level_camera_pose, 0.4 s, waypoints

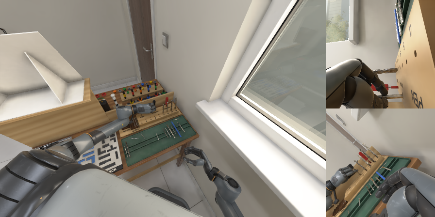R 126 607 209, -95 17 26, 29 16 94, 30, tips 17 23 123, 26 70 125, 6 70 124, -15 70 121. L -69 587 544, 48 43 76, -87 33 37, 0, tips 16 -38 123, 24 -56 125, 6 -45 64, -14 -42 57. Base. Head 20 48. Camera 665, 0 74 67, 100 0 0
R531652302405517526529516594030t500500500i500500500m500500500r500500500 L483647386548543576413533537000t500500500i500500500m500500500r500500500 B500500500 E500500

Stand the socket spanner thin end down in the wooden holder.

R531652302405518526529517594031r500501500 L482647386t503495499i499508497m500500501r500500501
